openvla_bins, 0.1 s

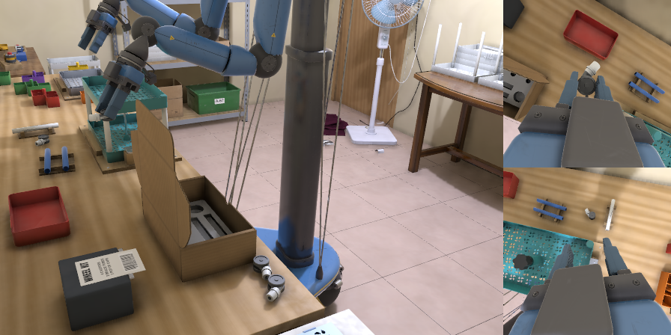R -549 -407 1610, -44 89 -8, -76 -33 57, 56. L -361 -140 1190, -43 90 -5, -71 -31 64, 33. Base. Camera 617, 2 -91 -42

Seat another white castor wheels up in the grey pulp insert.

128 128 128 128 128 128 152 128 128 128 128 128 128 62 130 106 137
